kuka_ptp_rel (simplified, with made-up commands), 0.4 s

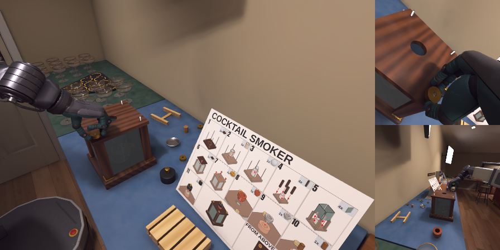R joints 76 97 125 34 -81 -67, 309 -589 1079, 1 -1 -100, 98 -17 1, 27, tips 15 25 122, 24 69 123, 6 67 123, -8 31 78, -18 32 70. Torso joints 706. Base. Camera 71 -1134 1457, 64 52 -56, 61 -79 -2

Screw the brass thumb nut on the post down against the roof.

PTP_REL {A1 -0.50, A2 0.07, A3 -12.2, A4 -2.03, A5 3.83, A6 6.21}
GRIP(6.2)
SET_thumb({thumb_x 1.6, thumb_y 14.2, thumb_z -5.4})
SET_index({index_x -1.1, index_y -8.3, index_z -1.8})
SET_middle({middle_x -0.5, middle_y -6.0, middle_z -3.5})
SET_ring({ring_x 0.1, ring_y -0.9, ring_z -3.6})
SET_little({little_x 0.9, little_y -1.2, little_z -4.2})
